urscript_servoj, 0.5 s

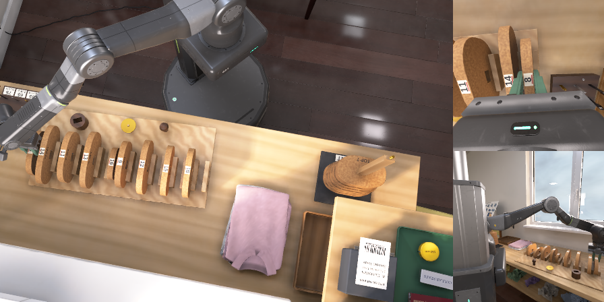R joints 94 81 27 10 64 -52, -27 -772 101, 15 -16 -98, -72 -69 0, 20. Torso joints 532. Base. Camera 623 -439 1478, -16 14 -98, 62 78 1
servoj([1.6456, 1.4087, 0.4759, 0.1797, 1.1096, -0.9086])
rq_move(209)
set_torso([0.532])
set_base([0.000, 0.000, 0.0000])

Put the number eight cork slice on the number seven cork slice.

servoj([1.6425, 1.2750, 0.5130, 0.1802, 1.1894, -0.8956])
rq_move(255)
set_base([0.000, 0.000, 0.0005])
